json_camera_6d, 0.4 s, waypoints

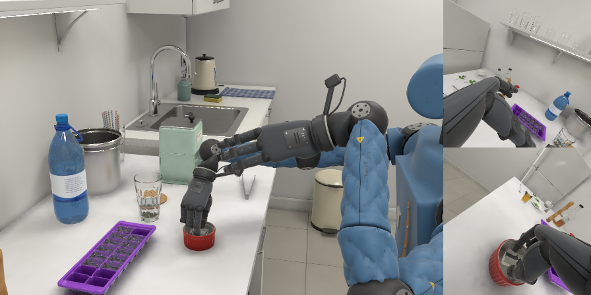R -64 225 1241, -6 95 31, -38 27 -89, 15, tips 17 25 124, 25 68 125, 6 44 75, -13 40 67. L 56 -3 869, -48 22 85, 85 -14 51, 96, tips 17 13 122, 29 -106 124, 6 -107 125, -18 -107 121. Camera 670, 1 -94 -33
{"right": {"position": [-0.064, 0.225, 1.241], "rotation": [0.924, 0.175, -0.341, -0.378, 0.269, -0.886], "gripper": 0.015, "thumb": [0.017, 0.025, 0.124], "index": [0.025, 0.068, 0.125], "middle": [0.006, 0.044, 0.075], "ring": [-0.013, 0.040, 0.067]}, "left": {"position": [0.056, -0.003, 0.869], "rotation": [-0.231, -0.966, 0.115, 0.847, -0.142, 0.512], "gripper": 0.096, "thumb": [0.017, 0.013, 0.122], "index": [0.029, -0.106, 0.124], "middle": [0.006, -0.107, 0.125], "ring": [-0.018, -0.107, 0.121]}}

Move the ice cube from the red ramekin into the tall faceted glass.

{"right": {"position": [-0.064, 0.229, 1.242], "rotation": [0.923, 0.187, -0.337, -0.378, 0.271, -0.885], "gripper": 0.014, "thumb": [0.017, 0.025, 0.123], "index": [0.025, 0.067, 0.125], "middle": [0.006, 0.044, 0.075], "ring": [-0.013, 0.040, 0.067]}, "left": {"position": [0.056, -0.003, 0.870], "rotation": [-0.231, -0.966, 0.117, 0.847, -0.140, 0.513], "gripper": 0.096, "thumb": [0.017, 0.013, 0.122], "index": [0.029, -0.106, 0.124], "middle": [0.006, -0.107, 0.125], "ring": [-0.018, -0.107, 0.121]}}
